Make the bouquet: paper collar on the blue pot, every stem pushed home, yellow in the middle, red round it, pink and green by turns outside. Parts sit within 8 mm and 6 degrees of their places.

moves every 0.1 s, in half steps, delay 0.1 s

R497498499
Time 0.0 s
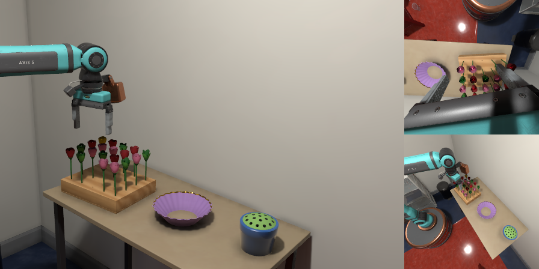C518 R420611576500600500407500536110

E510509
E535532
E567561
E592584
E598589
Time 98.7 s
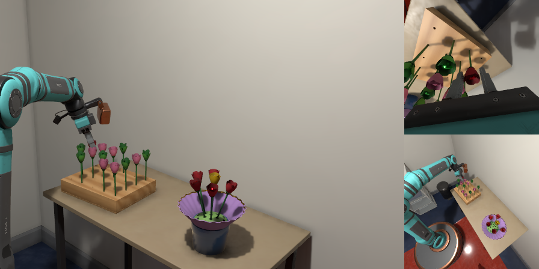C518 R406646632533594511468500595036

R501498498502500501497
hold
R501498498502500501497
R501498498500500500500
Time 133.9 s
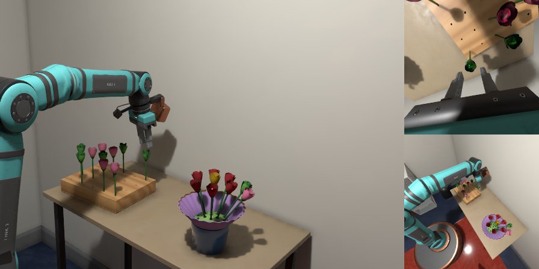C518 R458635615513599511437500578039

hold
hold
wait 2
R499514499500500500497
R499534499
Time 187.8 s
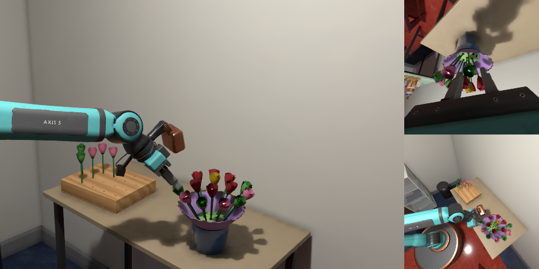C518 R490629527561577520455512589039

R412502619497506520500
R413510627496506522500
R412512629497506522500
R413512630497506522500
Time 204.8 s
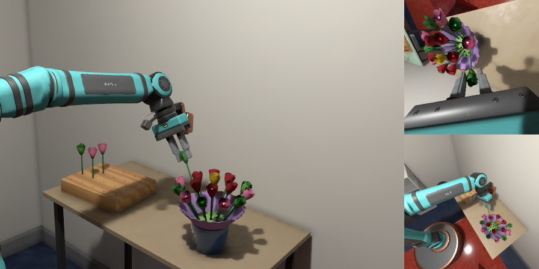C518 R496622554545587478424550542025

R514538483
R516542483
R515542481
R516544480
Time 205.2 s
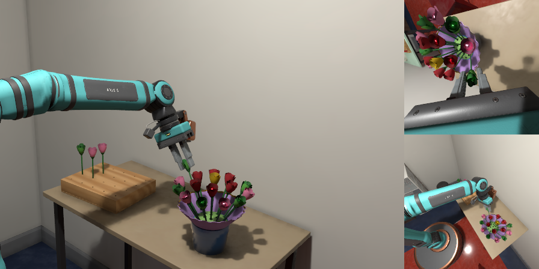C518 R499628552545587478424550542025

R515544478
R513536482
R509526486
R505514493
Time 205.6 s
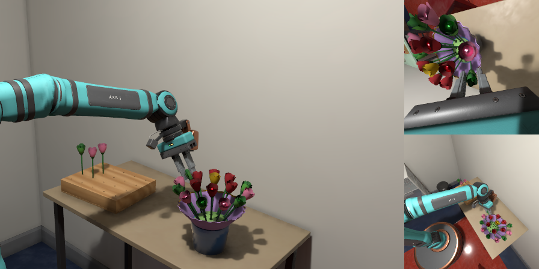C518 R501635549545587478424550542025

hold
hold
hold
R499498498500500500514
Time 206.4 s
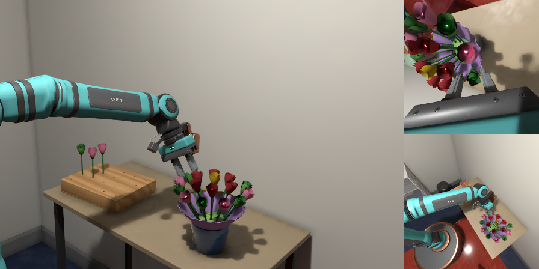C518 R502636548545587478424550541039

R489476506
R478458519
R457442539501500502500
R435440560505498504500
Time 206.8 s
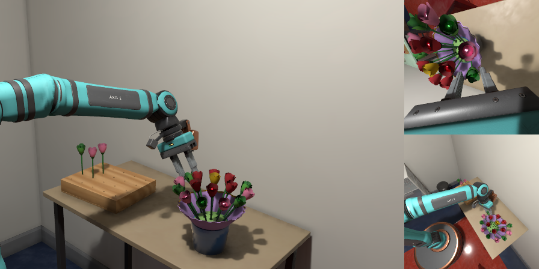C518 R501633550545587478424550542039

R412458577507496510500
R396480590512494514500
R388500596513494516500
R386508600516494517500
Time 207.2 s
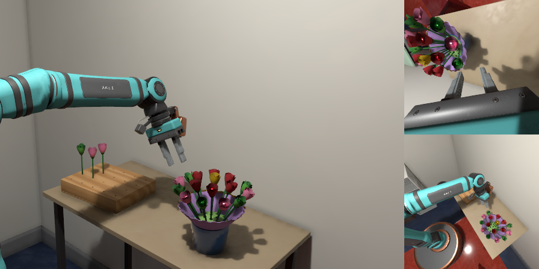C518 R488627561541589482421545542039

R384512602515494517500
R383512602516492519500
R381512602516492519500
R383512602516492519500
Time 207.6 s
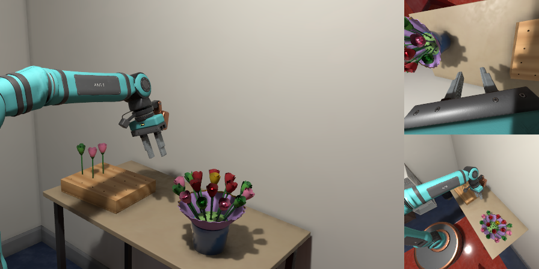C518 R471629577534594490416535542039

R382512602516494519500
R382514603515494517500
R381514602514494518500
R381512601516492517500
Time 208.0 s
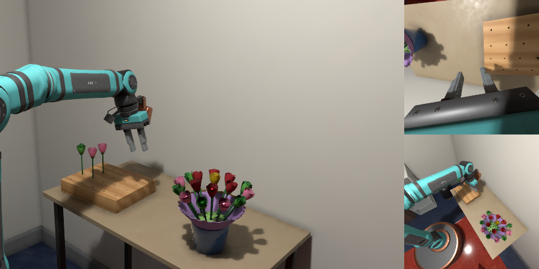C518 R454631592526597498412524541039

R382512601517492519500
R382512602517492519500
R383512601516494519500
R385510601515494518500
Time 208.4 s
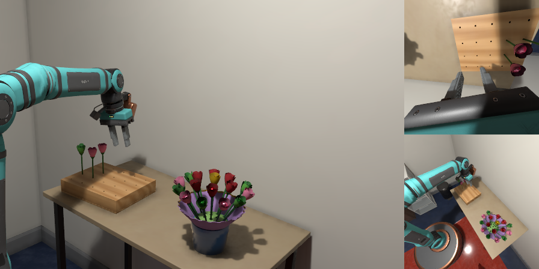C518 R436633608517598507409513539039

R394510592515494516500
R410508578512494515500
R435506555510496511500
R459502535
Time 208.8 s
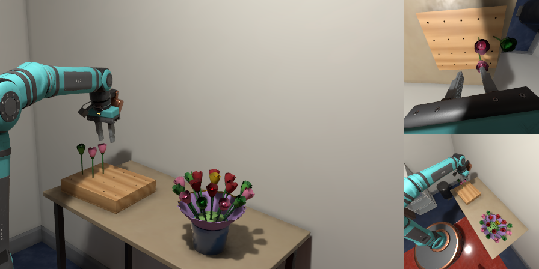C518 R420634621509599514407503537039

hold
hold
R496498501501500502500
hold
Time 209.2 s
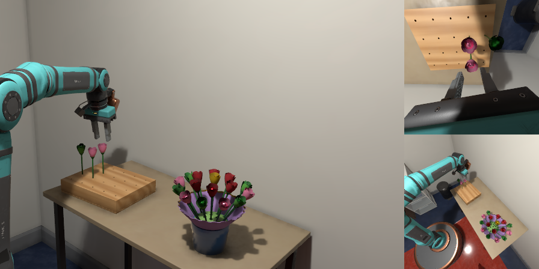C518 R417635625507598516407500536039

hold
hold
R499516498500500500497
R499534498
R499556498
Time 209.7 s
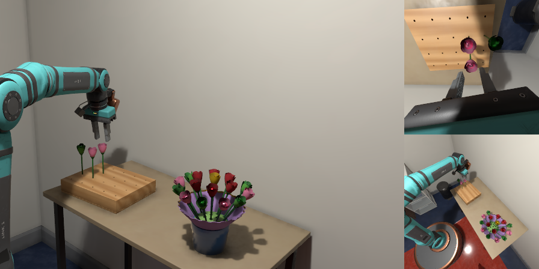C518 R416636625506599516407500536036

R501564497
R501554497
R501538497
hold
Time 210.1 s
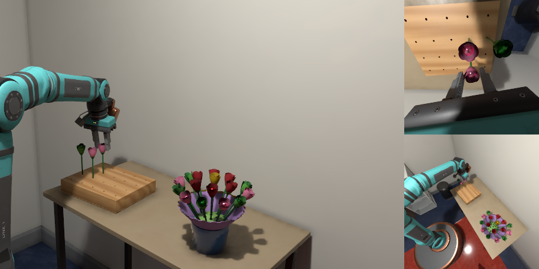C518 R416645625506599516407500536036

hold
hold
R499498498500500500497
hold
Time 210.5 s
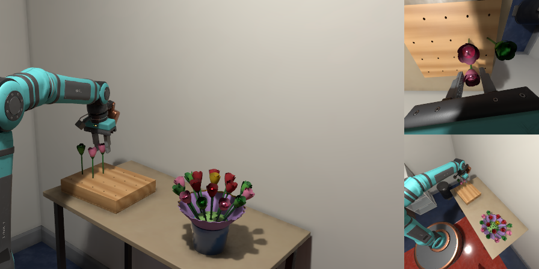C518 R416647625506599516407500536035

R499498498500500500497
hold
R499494498
R499472498502500499497
R499444498
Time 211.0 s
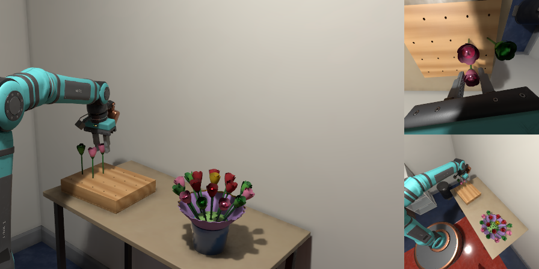C518 R416647625506599516407500536031

R501404497
R503374497500500500497
R512356492498500501500
R526358483496500499500
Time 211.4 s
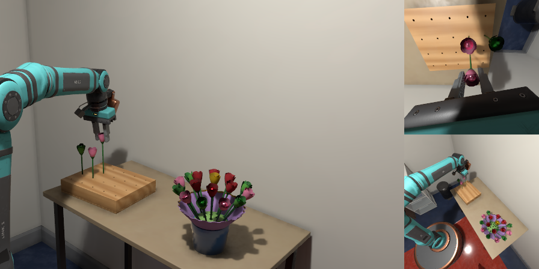C518 R417633625506598516407500536029

R558386464491500499500
R591420444484500497497
R619452428480500496500
R632468421477500495500
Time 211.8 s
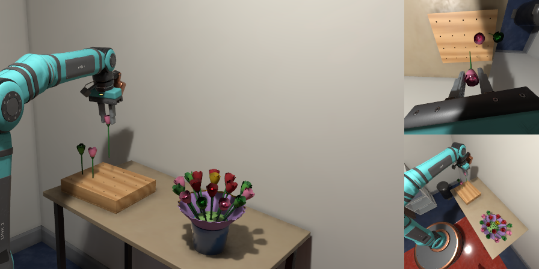C518 R425616620507599511407503536028

R637478418477500493500
R639480419476500494497
R640482417476500494500
R640480417476500494500
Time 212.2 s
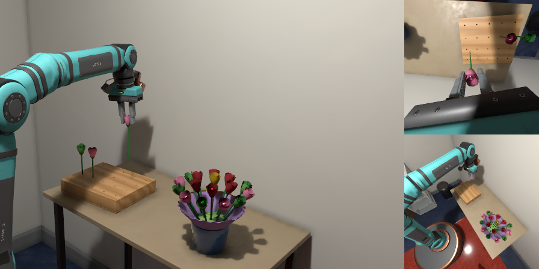C518 R446613608510600500407509535027

R640480416476500492500
R640480417476500492500
R640482417476500492500
R640480418476500492497
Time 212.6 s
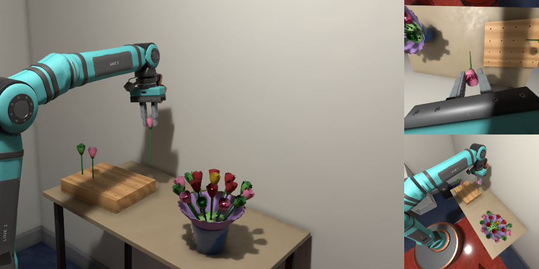C518 R467610596513598488407516534026

R639480416476500492500
R639482416476500492500
R637488416478500494500
R633500413478500494500
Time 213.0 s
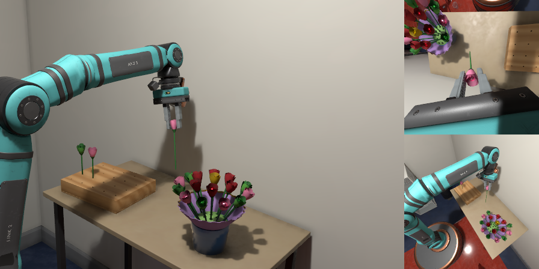C518 R488607584516596476408523531026

R619526410481500495500
R600552406483500494500
R574572415
R546578428
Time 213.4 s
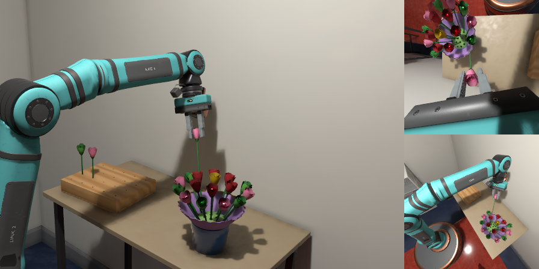C518 R506611571518593467408528529025

R525564449
R510544470
R503522486
R500508494
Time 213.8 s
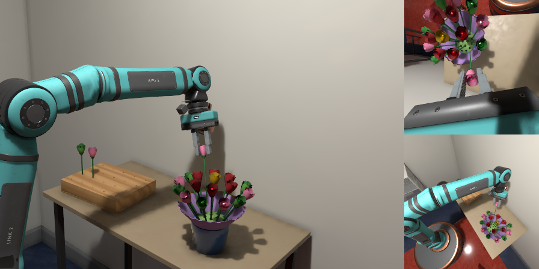C518 R510621563519592465409529529025

hold
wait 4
R496496500
hold
hold
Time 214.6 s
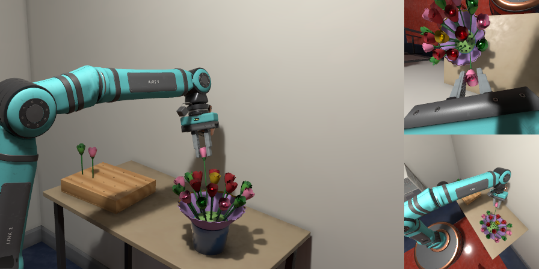C518 R511622562519592465409529529025

R497510493498500501500
R499522486
R498534479
R499538477
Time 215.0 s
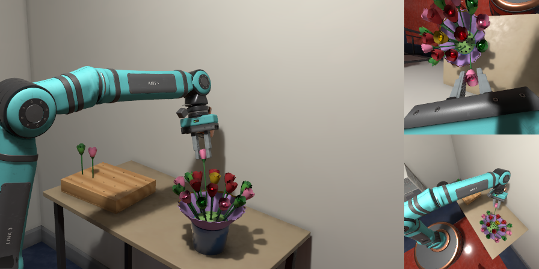C518 R511624561518592465409529528025

R500540474
R503542475
R504544473
R504544473
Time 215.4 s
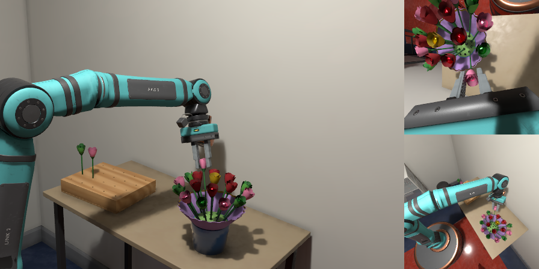C518 R511630558518592465409529528025

R503538475
R502526482
R500514489
hold
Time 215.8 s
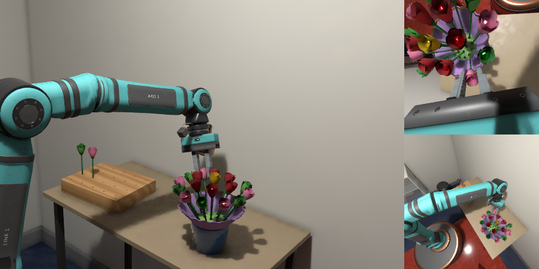C518 R512636554518592465409529528025

hold
hold
R497498499500500500514
hold
hold
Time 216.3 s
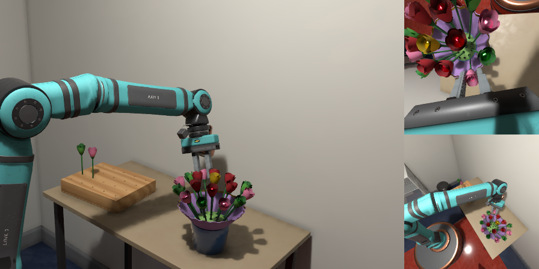C518 R512637554518592465409529528026

hold
R496494501
R494474511
R487452527
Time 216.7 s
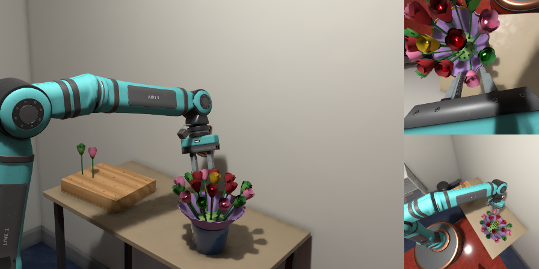C518 R512637554518592465409529528039

R463440547506504498500
R433442563510508498500
R400460572516512496500
R375482576520514496500
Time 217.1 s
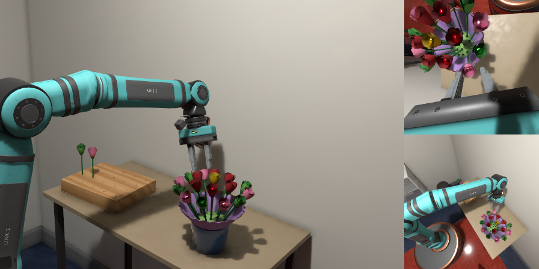C518 R508630560518592466409529530039

R362498575524516496500
R356506575525516497500
R356508574527516496500
R355510576526518498500
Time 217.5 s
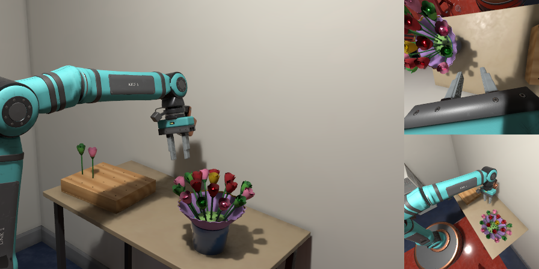C518 R489628571518595475413528540039

R354510576528518497500
R354510575526518497500
R354508575526518496500
R355510574527516497500
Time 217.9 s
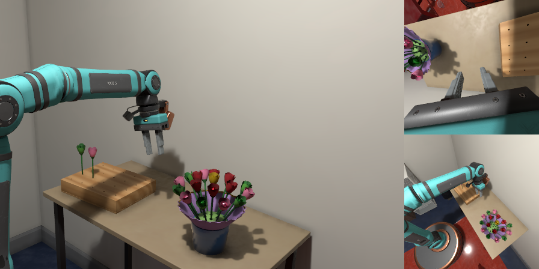C518 R468630583519597486417524551039

R356510575527516497500
R358508576528516498500
R357508575528518498500
R357508576526518498500
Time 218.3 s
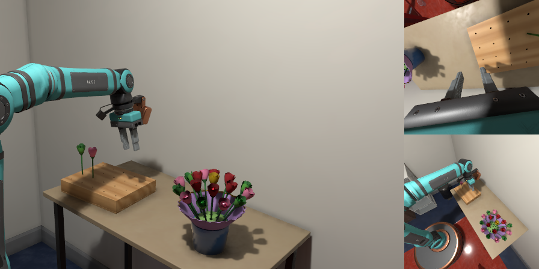C518 R446631595520598497423518561039

R356508576526518498500
R357508577526518497500
R357510575526516497500
R360510574527516498500
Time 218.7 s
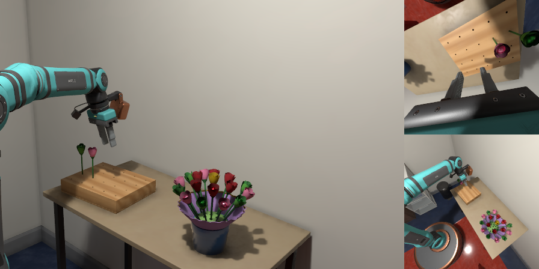C518 R425633606523597508429511570039

R371508569524514497500
R388506558523514498500
R418504542516510499500
R449502525
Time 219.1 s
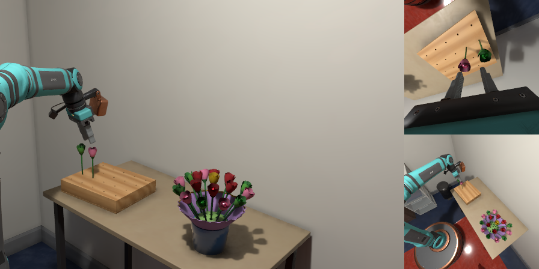C518 R405634617526595518435503576039

hold
hold
hold
hold
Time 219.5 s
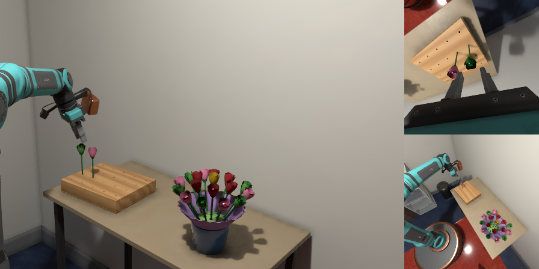C518 R398635620526594521437501578039

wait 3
R503498497
hold
hold
R503514497501500499497
R503532497
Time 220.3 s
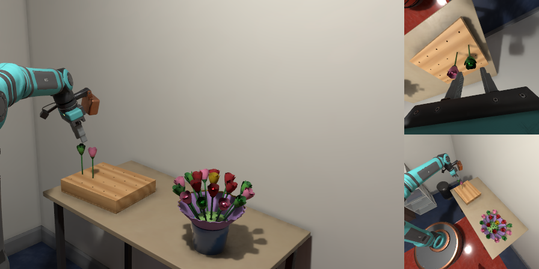C518 R398635620526594521437500578039

R503554497
R503562497
R503554497
R501538496
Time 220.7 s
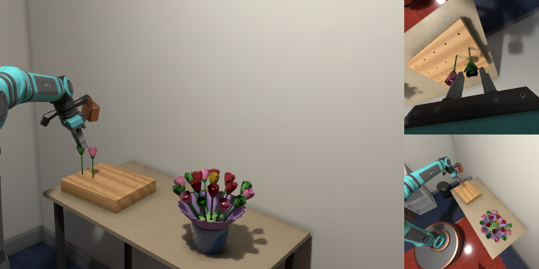C518 R399643620527594521437500578036

R500518497501500501500
R500508497
hold
R501498499500500500497
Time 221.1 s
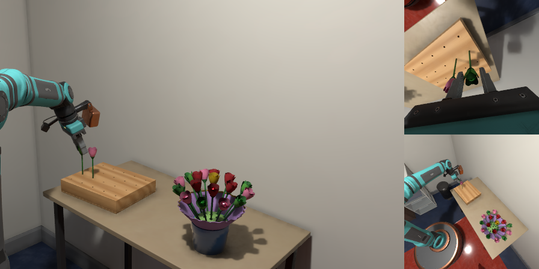C518 R399646620526594522437500578036

hold
R500496497500500500497
hold
R500494497
R501472499500500500497
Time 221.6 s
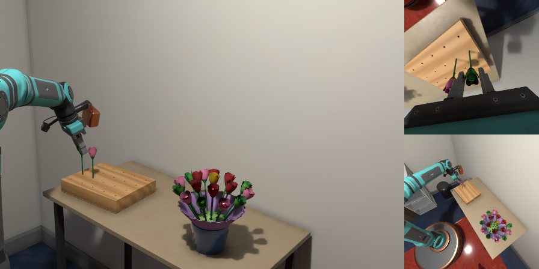C518 R399646620526594521437500578032

R501444499
R501404499
R500374497500500500497
R500352497
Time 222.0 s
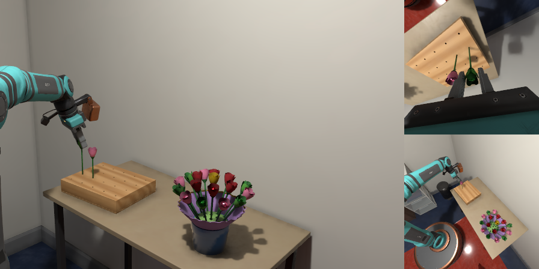C518 R399638620526594521437500578030

R501342496
R506340494500500500497
R517344491499502501500
R544360481497502500500
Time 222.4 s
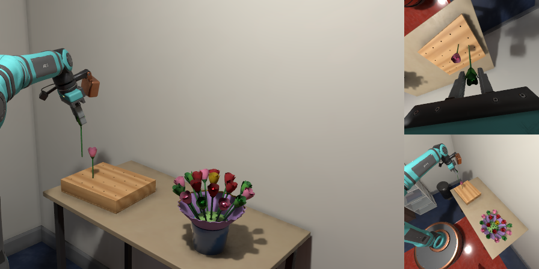C518 R399615620526594521437500578028

R573382468493504501500
R605414455492504500497
R628442445490504502500
R640464439490506502500
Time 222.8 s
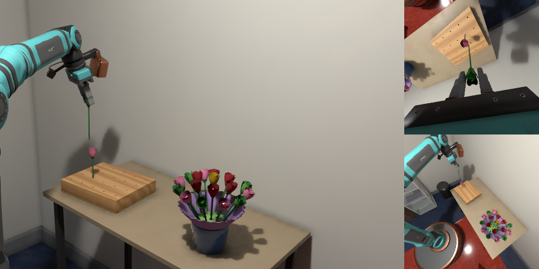C518 R410598616526595518438502579027

R645474438487506502500
R646478438487506502500
R647480438487506502497
R646482439487506502500
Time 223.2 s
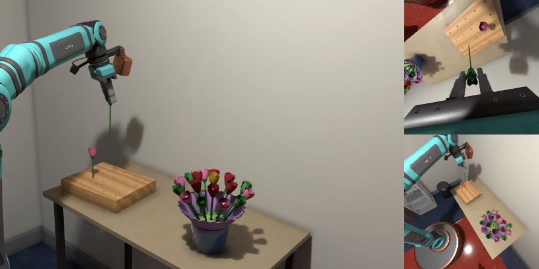C518 R431594607525596512441506580026

R646480438489506501500
R646482437487506500500
R647480437487506500500
R645480437487506500500
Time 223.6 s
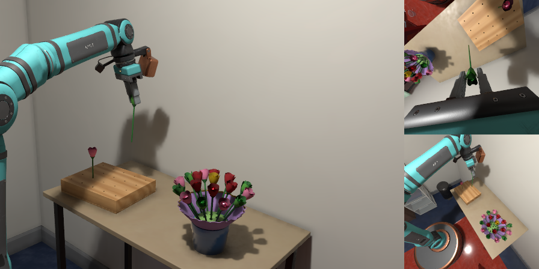C518 R453591598524597505443510581025

R645480439487506500500
R646482439487506500500
R646480437487506500500
R645480439487506500500
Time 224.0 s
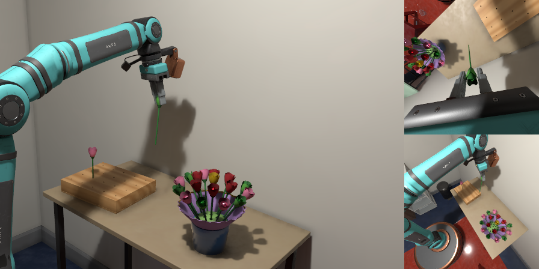C518 R476588589523597498445515582025

R645480438486506502500
R645480439487506501500
R646482439487506501500
R644482439487506501500
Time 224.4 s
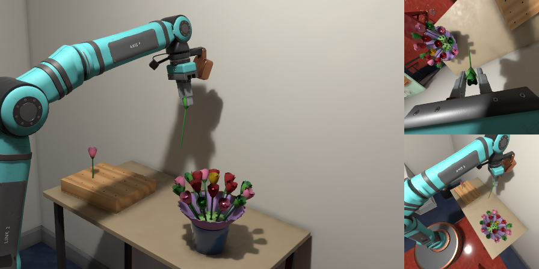C518 R498585580521597491447519583025

R644486438487504501500
R635510439484504502500
R621540440482504502500
R586580449481504504500
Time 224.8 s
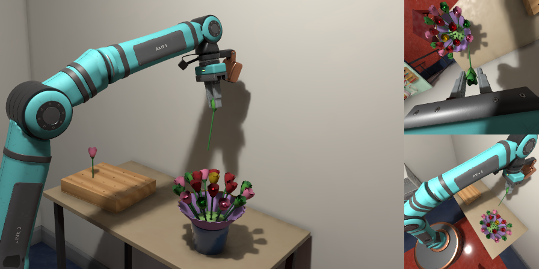C518 R520585571520597484449524583025

R551614457481502504500
R520636468481500504500
R503644473482500503500
R494636480485500502500
